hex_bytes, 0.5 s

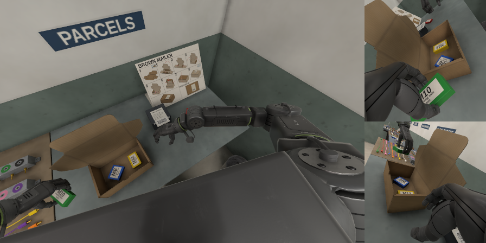R -84 529 214, -23 94 -24, -97 -21 11, 46, tips 13 10 105, 18 68 105, 3 68 105, -10 69 102, -23 70 91. L -448 529 5, -1 100 0, -47 0 -88, 36, tips 14 -12 105, 18 -61 105, 4 -61 105, -10 -61 102, -23 -56 92. Base. Head -16 58. Camera 662, 0 85 52, 100 0 0

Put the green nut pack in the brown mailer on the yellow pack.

7F58028018008008006EF800800800800800800800800800800800800800800800A0D28A803811806A8FBBA8008008008008008008008008008008008008008008008047FF800800800
